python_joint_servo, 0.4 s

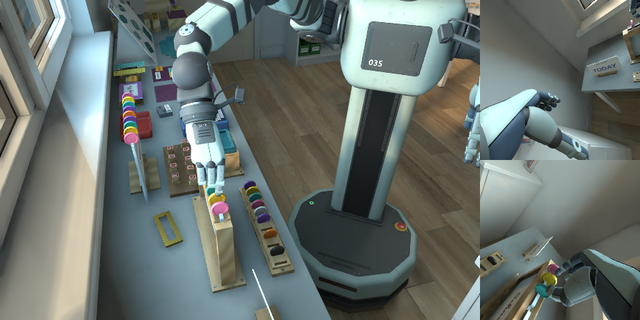R joints 126 11 -14 60 -42 -28 -19, 664 -241 960, 6 3 -100, 81 59 6, 11, tips 12 23 103, 13 58 105, 5 37 62, -8 34 55. L joints 152 20 45 98 52 -18 -15, 543 138 1073, 0 0 -100, -100 0 0, 81, tips 13 10 103, 18 -89 104, 3 -89 105, -11 -90 102. Torso joints 645. Base. Camera 1090 1 1395, -72 -33 -62, -39 92 -3
right.servo_j([2.196, 0.188, -0.248, 1.049, -0.728, -0.496, -0.339])
right.gripper.move(0.011)
right.move_thumb(0.012, 0.023, 0.103)
right.move_index(0.013, 0.058, 0.105)
right.move_middle(0.005, 0.037, 0.062)
right.move_ring(-0.008, 0.034, 0.055)
left.servo_j([2.648, 0.348, 0.794, 1.705, 0.908, -0.322, -0.264])
left.gripper.move(0.081)
left.move_thumb(0.013, 0.010, 0.103)
left.move_index(0.018, -0.089, 0.104)
left.move_middle(0.003, -0.089, 0.105)
left.move_ring(-0.011, -0.090, 0.102)
torso.move(0.645)
base.move(0.000, 0.000, 0.000)

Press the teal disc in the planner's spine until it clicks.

right.servo_j([2.244, 0.174, -0.256, 1.095, -0.730, -0.502, -0.332])
right.gripper.move(0.017)
right.move_thumb(0.014, 0.018, 0.105)
right.move_middle(0.005, 0.036, 0.062)
left.servo_j([2.650, 0.348, 0.794, 1.706, 0.909, -0.324, -0.265])
